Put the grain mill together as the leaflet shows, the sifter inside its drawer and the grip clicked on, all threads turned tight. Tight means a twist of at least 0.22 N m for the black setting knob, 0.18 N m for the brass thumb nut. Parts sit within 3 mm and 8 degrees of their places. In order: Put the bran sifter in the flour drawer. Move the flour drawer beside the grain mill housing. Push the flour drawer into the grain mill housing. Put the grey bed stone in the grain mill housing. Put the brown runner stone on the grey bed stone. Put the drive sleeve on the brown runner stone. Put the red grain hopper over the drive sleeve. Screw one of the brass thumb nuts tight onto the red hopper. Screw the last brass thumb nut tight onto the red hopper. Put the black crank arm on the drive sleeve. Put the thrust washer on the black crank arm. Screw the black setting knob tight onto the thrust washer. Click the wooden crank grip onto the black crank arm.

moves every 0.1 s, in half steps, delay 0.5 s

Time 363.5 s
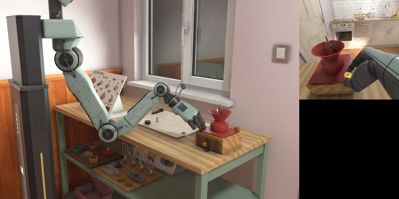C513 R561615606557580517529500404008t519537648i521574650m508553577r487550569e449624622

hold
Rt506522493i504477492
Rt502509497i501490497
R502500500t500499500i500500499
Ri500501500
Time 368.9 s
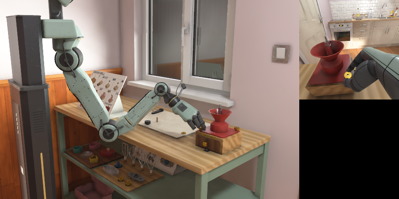C513 R561615607558580515525500403008t517536648i521575650m508553577r487550568e448625621

R498500500500502502500
hold
Rt507525492i503474490
Rt503512497i501487496
Rt500499500i499500500
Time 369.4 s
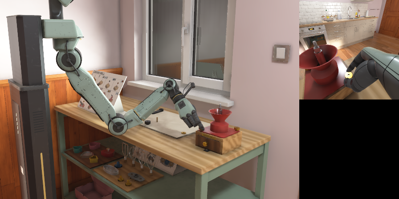C513 R561616607560580494490500401008t517537648i523574650m508554576r487551567e456620628

hold
Ri500501500
Rt500500499
Rt500499500i500501500
Rt500495500i499505499m500500501r500499501
Rt501495500i498506499m500499506r500498506
Rt502496501i498504500m500498509r500497508
Rt502499501m500498509r500498508
Rm500500506r500499506
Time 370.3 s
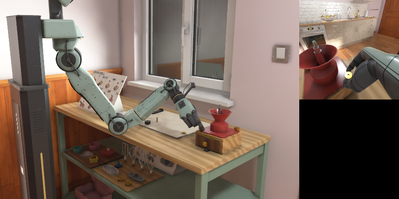C513 R561615607559580493489500401012t517535648i523577650m508554576r487551567e456619628

Rm500499504r500500504
Rm500500503
hold
R500498500500498500500
R500498500500494500500m500501501
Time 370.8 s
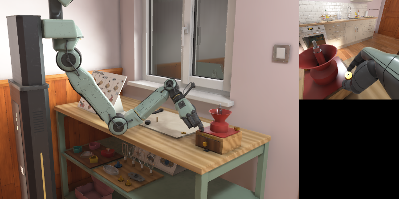C513 R561615607559580493489500401018t519530649i520582650m508552586r487548577e456619628

R499500498500484500500
R499500496500470500500
R498502493500454500500
R500500492500440500500
R500500490500436498500
R500500492502438499500
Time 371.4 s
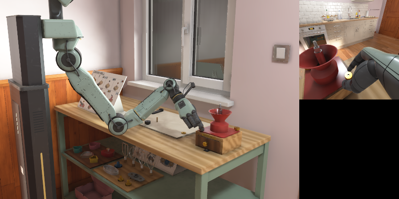C513 R561615607559580497495499400018t519530649i520582650m508552589r487548579e455620627

R500498494502450499500
R501500496500468498500i499500500
R500500498500484498500
R500500500500494500500
hold
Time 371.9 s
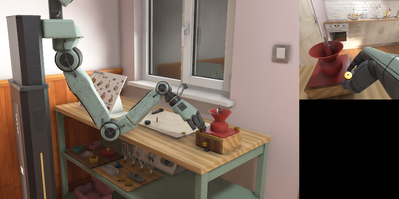C513 R561616606554581524541499409018t519530649i521582650m508553590r487548579e446626617

R500500500
Rt500501500i500499500
Rt500505500i500496500
Rt500506500i501495500
Rt500505500i501494500
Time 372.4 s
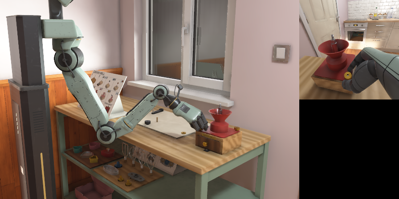C513 R561615606548580535560500420018t519530649i520582650m508553590r487548579e446626614

Rt500500499i501495500
Rt500499500i500495500
Rt501509498i501493498m500500499
Rt502523493i503481493m500500496r500501497
Rt504535487i506470487r500500496
R500500500t504536486i506468486m500500496
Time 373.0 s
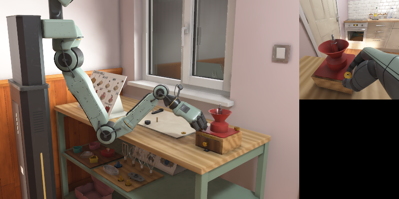C513 R561615606548580535559500420011t519534649i521577650m508553590r487548579e446626614

Rm500500496r500500497
Rm500500496r500500497
Rm500500496r500500497
R500500502500514500500m500500496r500501497
R497500503500536500500m500500496r500501497
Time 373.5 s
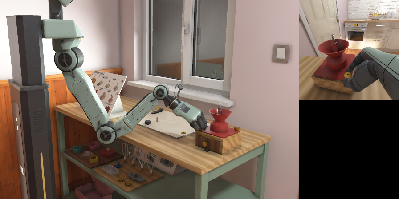C513 R561615606548580535560500420007t519537648i521574650m508553585r487548576e446626614

R499502506500554500500
R498502508500564500500t507534487m500501497r500501497
R496500507500568502500
R497500505500568502500
R497500505498556501500r500502499
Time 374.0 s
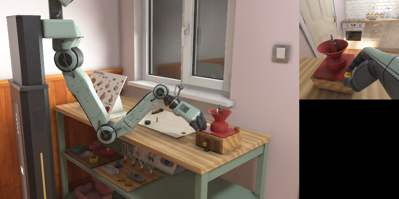C513 R561615606554580527544500410007t517537648i521574650m508553578r487549571e446626617

R495500503498530501500
hold
Rt512533487
hold
R500498500500500500500
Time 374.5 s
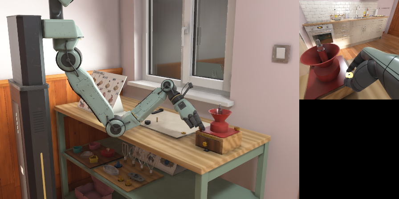C513 R562615607560580496493500400007t515538648i521574650m508554576r487551568e456620628

R500498500
hold
hold
R498498500500500500500t513532487
hold
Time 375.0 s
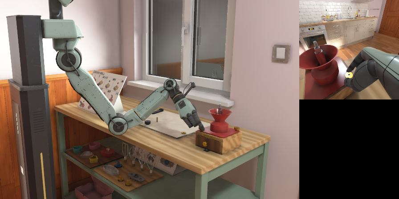C513 R562615607560580494490500400007t515538648i521575650m508554576r487552567e457619628

hold
hold
R493498502t501527489
Rt494510496i505474488
R493498513i505475488
Rt495509495
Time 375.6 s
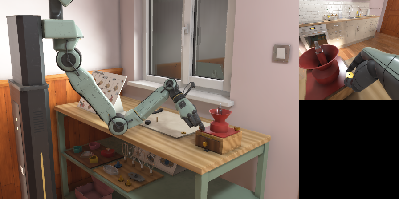C513 R563615607560580495491501400001t525543647i521572649m508554576r487552567e457619628

Rt496509494
R489500510500500502500t494501497i503481492m500499502r500499502
R487502509500502502500t493484503i500499499m500499506r500497507
R488502507500502502500t491471506i497515503m499500508r500499508
Rt491466507i497519503m499499510r500497509
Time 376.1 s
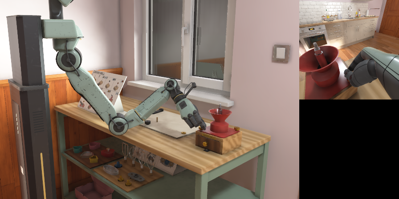C513 R563615606560580494490501401000t530561641i522568649m508554576r487552567e457619628

Rt488466508i497517503r500499506
Rt491482504i499506501m500499504
Rt497497502m500500502r500500501
R500498498t501504500
Rt502506500
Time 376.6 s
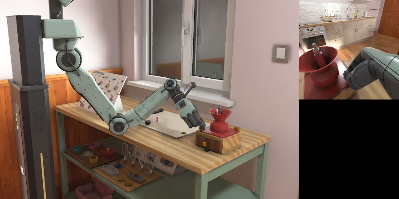C513 R561614607560580493488500401007t526540644i520581651m508553585r487549576e457619628

hold
hold
hold
R500500502
hold
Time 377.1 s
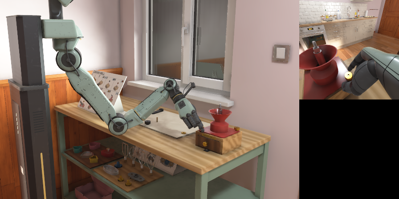C513 R561615607559580493489500401023t519527648i519587652m508552589r487548580e456619628

R500500500500496500500t500501501
R500500500500492500500
R499500498500482500500
R497500495500468500500
R498500491500450500500
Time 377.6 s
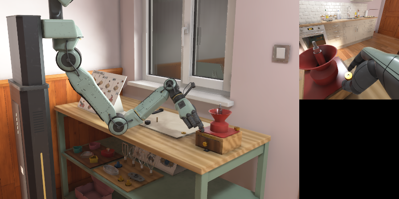C513 R561615607559580493489500401021t520529648i519587652m508552589r487548580e456619628

R500500492500438500500
R500500492500436500500
R501502494500440498500i500497499
R505504497500454498500i500496498
R503502497502470500500i500496498
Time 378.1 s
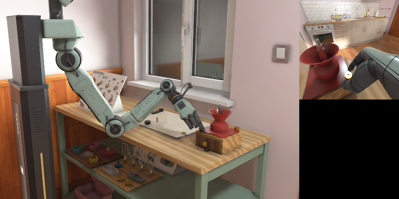C513 R561615607559581508514500401020t520530649i519587652m508552589r487548580e451623624

R500502498502486500500i500497498
R498500500500496498500
Ri499503501
R500500500i499504502
Rt500502500
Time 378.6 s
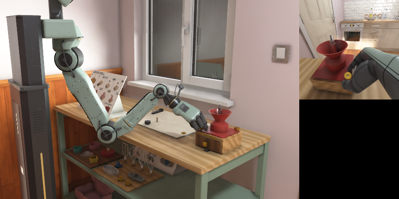C513 R561615606548581534558500419019t520530649i520584651m508552590r487548580e446626614

Rt500505500i500498501
Rt500506500i500494501
Rt500506500i501491501
Rt500500499i501489500
Ri501488499
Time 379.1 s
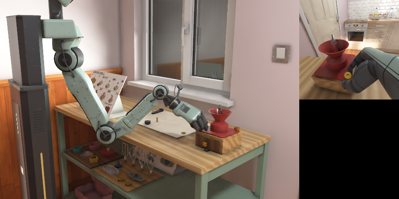C513 R561615606548580535560499420019t520530649i519585651m508552590r487548580e445626614

Ri501488498
Rt501513497i503482495m500500499r500500499
R500502502t502527493i505471489m500500496r500500497
Rt504538486i508460481r500500496
Rm500500496
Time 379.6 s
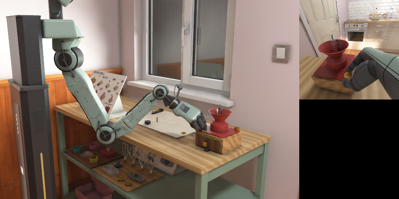C513 R561615606549580535560499420011t520534649i520576653m508552589r487548580e445626614

Rm500500496r500500497
Rm500500496r500500497
Rt504535486i508460481m500500496r500500497
Rm500500496r500501497
R497502503501518502500m500500496r500501497
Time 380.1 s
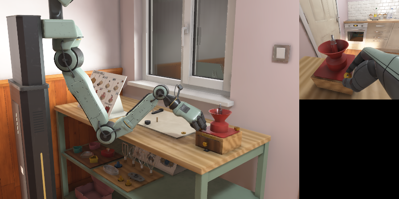C513 R561615606549580535559499420008t520535649i521572652m508552585r487548576e445626614

R496502507501542502500
R498502510500556502500m500501497r500501497
R499504512500564500500
R500504510500568500500
R500502508500570502500t511534487i507459480m500501499r500502499
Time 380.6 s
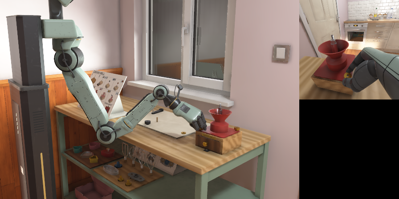C513 R561615606550580533555500417008t519535648i521572652m508553579r487549571e446626615

R496500507498552501500
R493500504498524501500
R494502500500508502500
Rt513534487i506461481
R500500502500500500500
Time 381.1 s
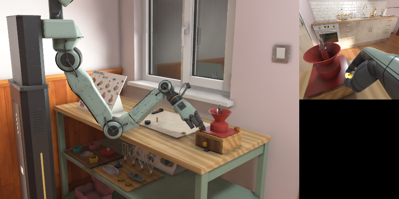C513 R562615607560580497495500400006t515537648i523571652m508554576r487551568e454621626

hold
R498500501
hold
Rt515534487i507462482
R500500502500500500500
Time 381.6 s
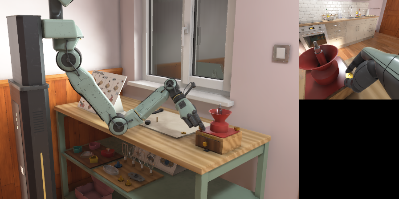C513 R562615607559580496491502400006t514537647i522571652m508554575r487552567e457619628

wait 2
Rt497527488i507463481
Rt493515494i507466483
Rt493514493
hold
Rt496512493i506468484m500500501
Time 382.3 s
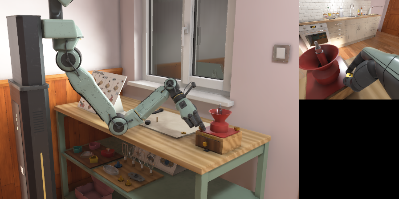C513 R563615606559580497492502400000t530554643i522564650m508554575r487552567e457619627

Rt494500498i503484493m500500502r500498504
Rt491481503i498509500m500498509r500496508
Rt490471505i496523502m500499508r500500508
Rt490472505i496523501m500499509r500498508
Rt490477504i497518500m500500506r500499505
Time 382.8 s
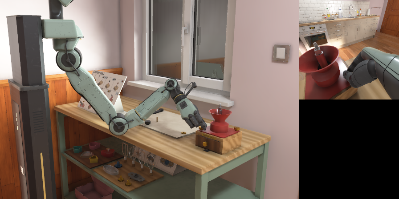C513 R563615605560580496491502400000t531555643i522563650m508554575r487552567e457619627

Rt497493501i499509499m500499504
R501500494t500501501i499501500m500500502
Ri500497500
Rt501504500
R500498502
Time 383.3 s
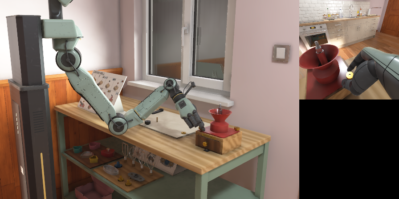C513 R562615608559580497492502400025t519526647i519587651m508553587r487548579e457619628

hold
R501500502
R495496503498502500500
R479486503496502501500
R465476501496500501500
R458468502498496500500
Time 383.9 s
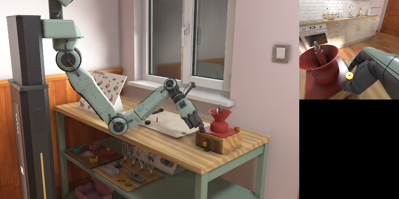C513 R562615607559580497492502400023t519527648i519588651m508552589r487548580e457619627

R465468501500494500500
R481482501
R496496501
hold
hold
